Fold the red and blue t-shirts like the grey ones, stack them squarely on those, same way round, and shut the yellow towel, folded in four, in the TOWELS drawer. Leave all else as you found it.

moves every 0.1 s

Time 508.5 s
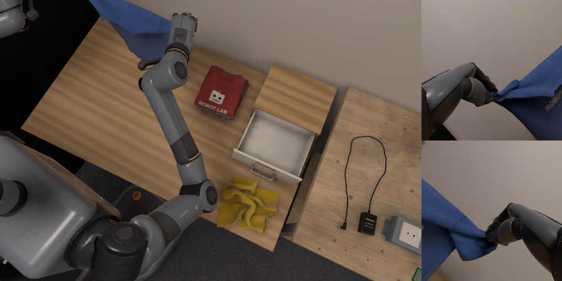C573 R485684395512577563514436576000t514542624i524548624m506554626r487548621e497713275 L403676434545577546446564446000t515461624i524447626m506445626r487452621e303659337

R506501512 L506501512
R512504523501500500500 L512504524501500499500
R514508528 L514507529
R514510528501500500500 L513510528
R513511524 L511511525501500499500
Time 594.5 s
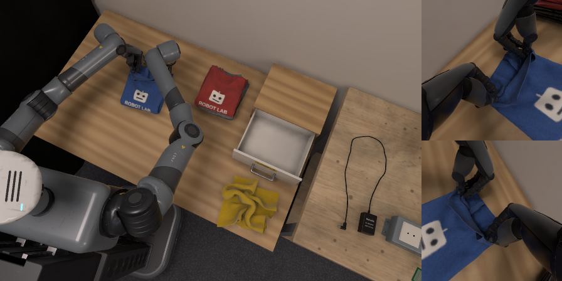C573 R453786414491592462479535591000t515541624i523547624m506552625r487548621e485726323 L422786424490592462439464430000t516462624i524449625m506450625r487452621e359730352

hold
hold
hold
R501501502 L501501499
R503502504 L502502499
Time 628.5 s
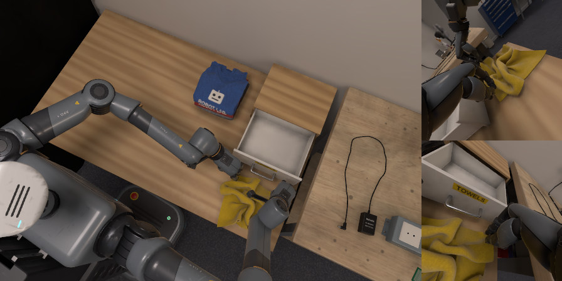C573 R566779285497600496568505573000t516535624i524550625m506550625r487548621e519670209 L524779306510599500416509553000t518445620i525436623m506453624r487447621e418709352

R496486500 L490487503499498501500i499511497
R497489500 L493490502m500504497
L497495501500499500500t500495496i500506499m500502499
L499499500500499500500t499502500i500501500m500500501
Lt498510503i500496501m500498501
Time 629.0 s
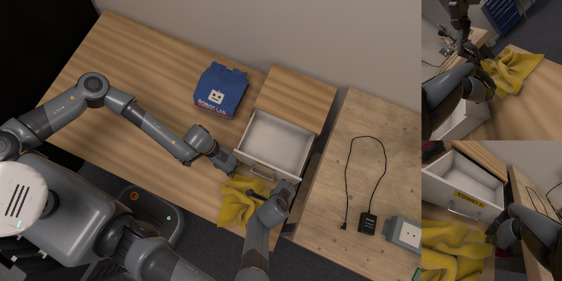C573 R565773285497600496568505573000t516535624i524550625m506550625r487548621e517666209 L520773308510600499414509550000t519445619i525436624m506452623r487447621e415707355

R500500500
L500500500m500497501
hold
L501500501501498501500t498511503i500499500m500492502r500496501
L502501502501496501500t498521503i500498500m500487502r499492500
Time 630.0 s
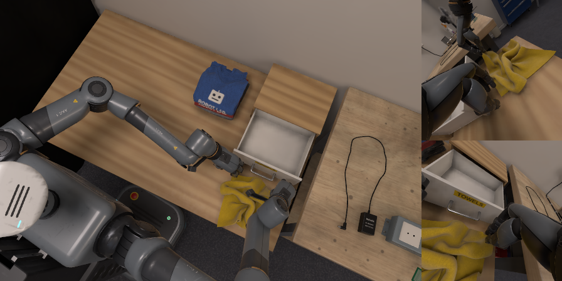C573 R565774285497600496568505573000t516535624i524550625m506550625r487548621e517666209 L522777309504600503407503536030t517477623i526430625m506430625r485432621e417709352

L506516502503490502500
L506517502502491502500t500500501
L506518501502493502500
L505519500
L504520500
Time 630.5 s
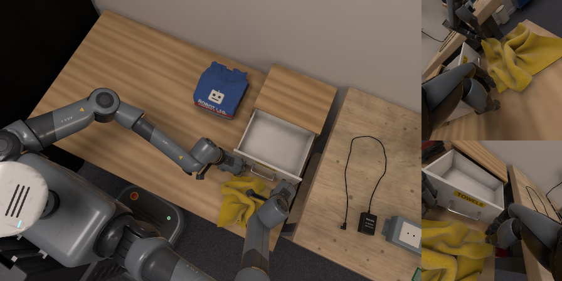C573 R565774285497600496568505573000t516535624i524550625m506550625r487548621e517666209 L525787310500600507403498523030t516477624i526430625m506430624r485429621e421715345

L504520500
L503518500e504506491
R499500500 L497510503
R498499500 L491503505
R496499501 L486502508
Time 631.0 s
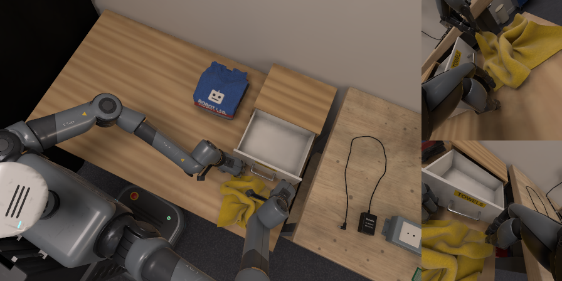C573 R564773285496600496568505573000t516535624i524550625m506550625r487548621e517666209 L525794311500600507403499523031t517477624i526429625m506430624r485429621e421718344

R495499502 L484502509i500501500
R495499502 L482502510
R494499502 L481502510i500502500
R492498503 L479502512
R490497504 L476502514
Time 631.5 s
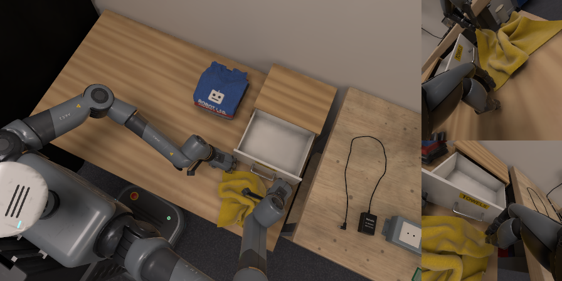C573 R561773286496600496568505573000t516535624i524550625m506550625r487548621e516665209 L516794316501600507403499523030t517477624i526429625m506430624r485429621e413718353

R488496505 L476502515
R487496506 L478502516e483495516
R487497505500498500500 L482502517500501501500
R488499505500496500500 L486502518500502501500
R489499505500496500500 L490502520500503501500i500502500
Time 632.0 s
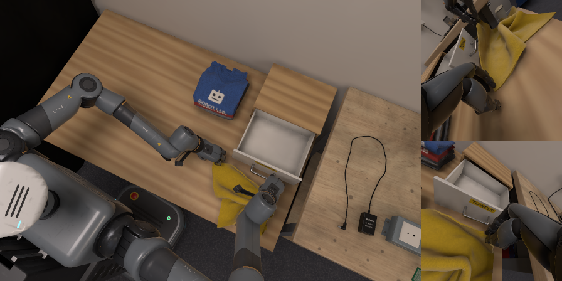C573 R554771289497600496566505575000t516536624i524550625m506550625r487548621e515664209 L506794324501600507403500525030t517477624i526430625m506430624r485429621e403716361

R489499505500496501500 L493502522
R491499504500496501500 L496502522501502501500
R492499504500497500500 L498502521501502501500
R493499503500498500500 L499502520500502501500
R494500503500498500500 L500501518i500500499
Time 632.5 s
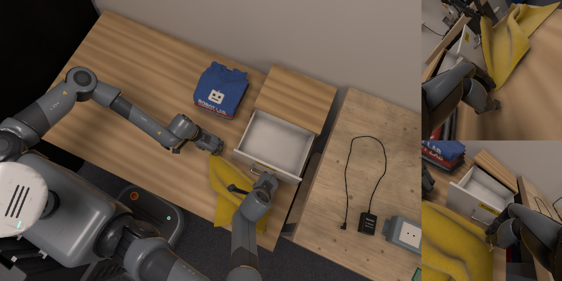C573 R549771291497600496562505579000t516536624i524550625m506550625r487548621e515663209 L504794334501600507404499529030t517477624i525431625m506430624r485429621e401712364

R497500502 L501497511499502500500
L502492505498504500500i500499500
L503487502498505499500
L503487500498504499500e504484501
L501492500
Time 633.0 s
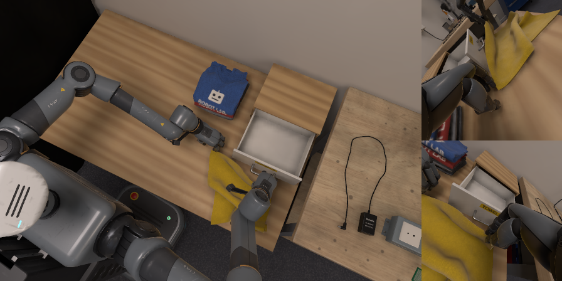C573 R548771292497600496561505579000t516536624i524550625m506550625r487548621e515663209 L505789337503600503406501535030t517477624i526430625m506430624r485429621e402705365

L500497500499501500500
hold
hold
L500500500
hold
L500500499
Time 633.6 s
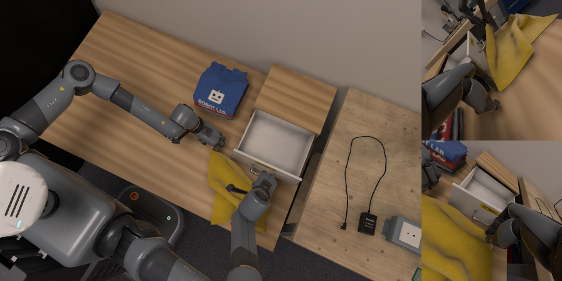C573 R548771292497600496561505579000t516536624i524550625m506550625r487548621e515663209 L505789337503600502407502536030t517477624i526430625m506430624r485429621e402704365

L501500497500503499500
L503500493500506499500
L504500491499509499500
L505501490498511499500
L506501490499512499500
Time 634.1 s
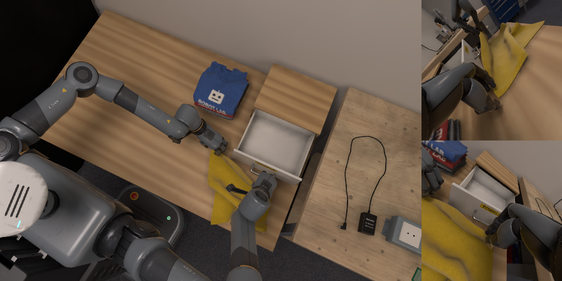C573 R548771292497600496561505579000t516536624i524550625m506550625r487548621e515663209 L507789333505600500413504550030t517477624i526430625m506430624r485429621e405704363

L506502489499513499500
L505505490499513500500
L505508492499511500500
L504511494499509499500
L503512495499508499500
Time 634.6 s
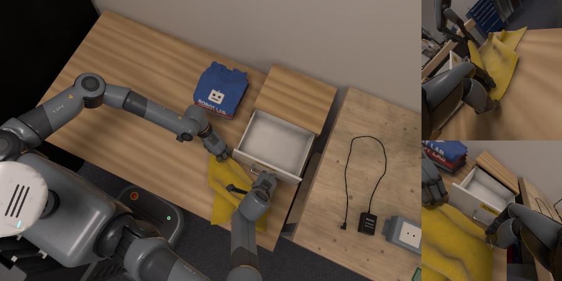C573 R548771292497600496561505579000t516536624i524550625m506550625r487548621e515663209 L510793329505600497425506566030t517477624i526430625m506430624r485429621e409712358

L502508497500505500500
hold
hold
Lt500499499
hold
Lt500494500i500503500m500503500r500503500
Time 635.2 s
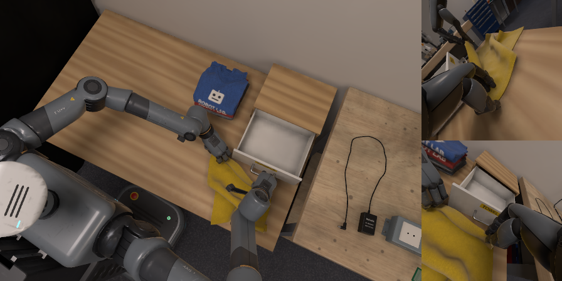C573 R548771292497600496561505579000t516536624i524550625m506550625r487548621e515663209 L511794328505600498427505569030t517477623i526430625m506430624r485429621e410714356

Lt500496500i500504500m500504500r500504500
L499502501t500496500i500504500m500505500r500504500
Lt500495500i500505500m500505500r500504500
Li500505500m500505500r500504500
Lt500496500i500505500m500505500r500504500
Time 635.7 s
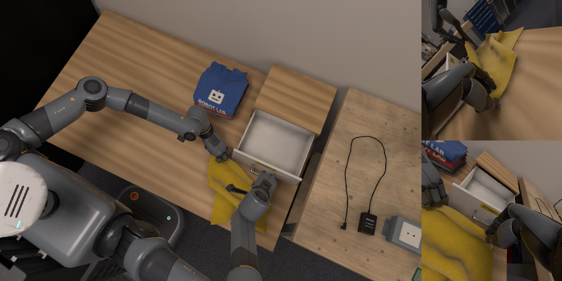C573 R548771292497600496561505579000t516536624i524550625m506550625r487548621e515663209 L511794328505600497428506569019t517472624i525436625m506437624r486435621e410714356

Lt500495500i499505500m500505500r500504500
Lt500495500i499506500m500505500r500504500
Lt500495500i499506500m500505500r500504500
Lt500495500i499507500m500506500r500504500
Lt500494499i499507499m500506499r500504500
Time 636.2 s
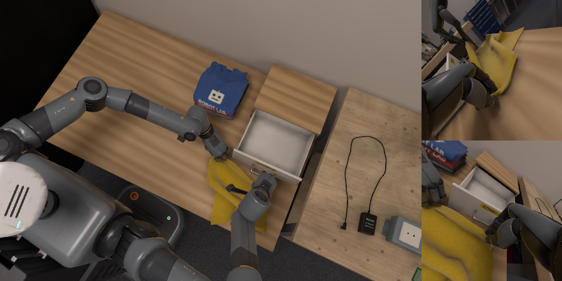C573 R548771291497600496561505579000t516536624i524550625m506550625r487548621e515663209 L511794328506600497428506569008t517467624i524442626m506441626r486441621e410715356

L499503502t500493499i499508499m500501499r500504500
Lt500493500i499508499m500500499r500504500
Lt500496499i500504499m500503499r501506500
Lt501484495i499510496m500509498r501507500
Lt503473489i499516493m500513496
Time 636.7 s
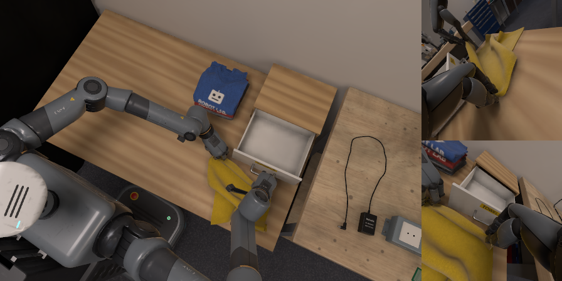C573 R548771292497600496561505579000t516536624i524550625m506550625r487548621e515663209 L511794328506600497428506569004t517466625i524448625m506443626r487449621e410715356

Lt504467486i498518492m500513495
Lt504466485i499518492m500513494
hold
hold
L498503502
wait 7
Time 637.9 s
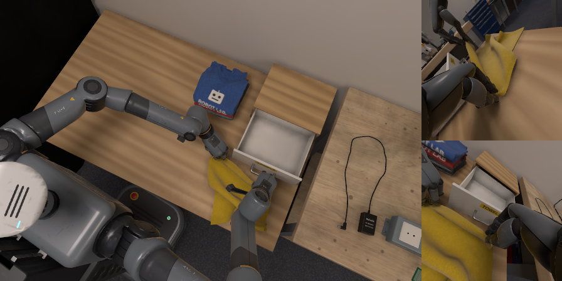C573 R548771292497600496561505579000t516536624i524550625m506550625r487548621e515663209 L511794328506600497428506569002t517464624i524448625m506444626r487452621e410714356

Re499503497
hold
Re500505495
hold
Re500506495
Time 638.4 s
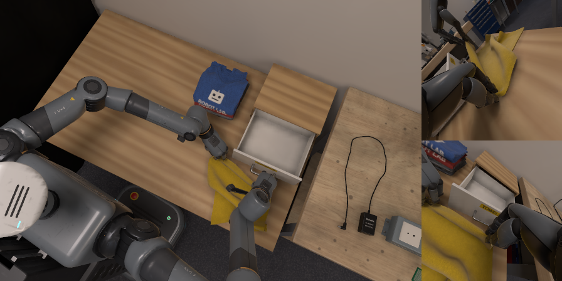C573 R548770292497600496561505579000t516536624i524550625m506550625r487548621e515665207 L511794328506600497428506569002t517464624i524448625m506444626r487452621e410714356

hold
Re499506495
hold
Re499506494 L498503502
hold
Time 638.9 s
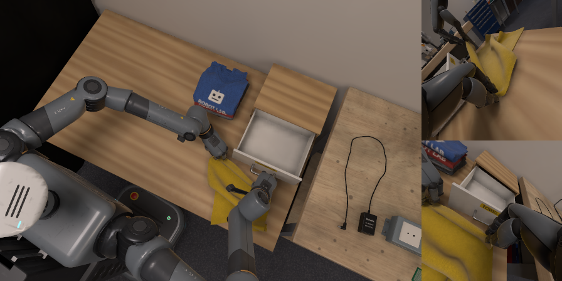C573 R548771291497600496561505579000t516536624i524550625m506550625r487548621e515668204 L511794328506600497428506569002t517464624i524448625m506444626r487452621e410715356

R500498502501497499500 L497497503e499492503
R499498502501495498500 L495487504502500500500
R499495504502493498500 L494479505503501500500
R498494505502492498500 L493476504503501500500
R497493506502492498500 L493475504503501500500
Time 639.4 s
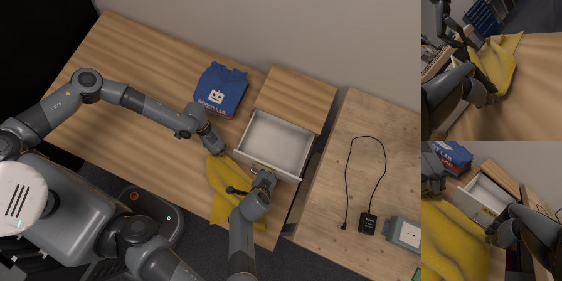C573 R548769293500600498554502584000t516536624i524550625m506550625r487548621e514668204 L509787329506600500428504569002t517464624i524448625m506444626r487452621e408707360

R497493506503492498500 L493475505502501500500
R496493507503492498500 L492475505502501500500
R495492508503491498500 L491474506503501499500e489479510
R494490508503490497500 L490473507503502499500e489478509
R494489509503490497500 L489473507503502500500e489480508
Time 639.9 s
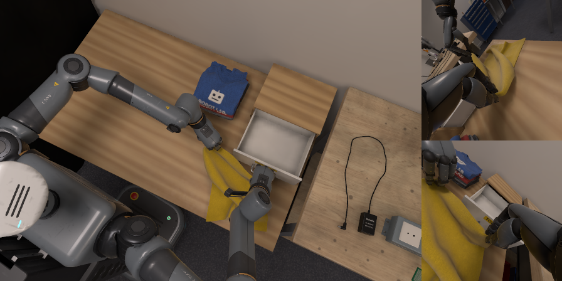C573 R546765297505600504538495593000t516536624i524550625m506550625r487548621e513667203 L504772333508600506430501571002t517464624i524448625m506444626r487452621e402697366

R493488510503490497500 L488473508503502500500e487481509
R492488511503490498500 L487472509503502500500e486481507
R492486513503490498500e498497500 L486472510503500499500e482480509
R490484515503490497500e498496501 L485471512504498498500e479478508
R487481516502491497500e497493503 L481472513504496498500e474478507
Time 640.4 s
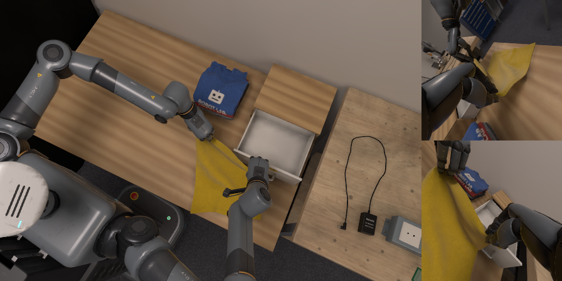C573 R542757304508599511519488597000t516536624i524551625m506550625r487548621e512665203 L496756338510599512430498572002t517464624i524448625m506444626r487452621e393685370

R485476518502492497500e497489505 L479470515504494497500e470476507
R482473521502492498500e497488506 L476471518503494496500e466478506
R479470524502491498500e498489507 L475470520504494496500
R476469526502491497500e499492506 L473471522504493497500
R475467528502491497500e502498505 L471471524504493497500
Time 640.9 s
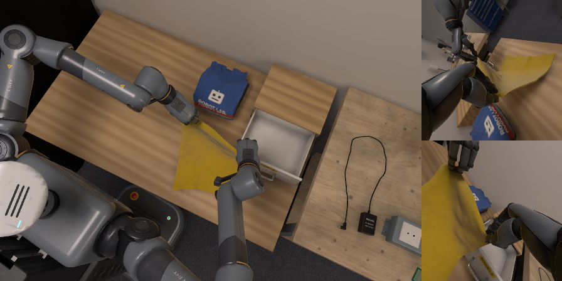C573 R533744315511598516503484599000t516536624i524551625m506550625r487548621e511659206 L485741347515597520423498564002t517464624i524448625m506444626r487452621e373673373

R473466529502491497500 L469472525504493496500
R472467530502491497500 L468473525504493496500
R471469531502491497500 L468474526505493497500
R472472531503491497500 L469476527505493497500
R472476530504495498500 L469478526504494497500
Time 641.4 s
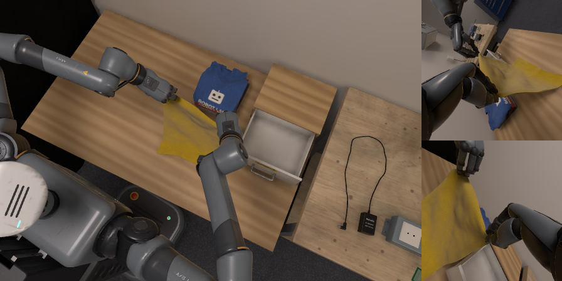C573 R516725333513597522484480597000t516536624i524551625m506550625r487548621e518667211 L466725363519593532414500552002t517464624i524448625m506444626r487452621e349668369

R472478529506500498500 L468479526504495497500e461493484
R470479529508502498500 L466480526504496497500
R469480529509502498500 L466481526504496498500
R468482529508503499500 L466483527503496498500
R469484529507503499500 L467483527503497498500
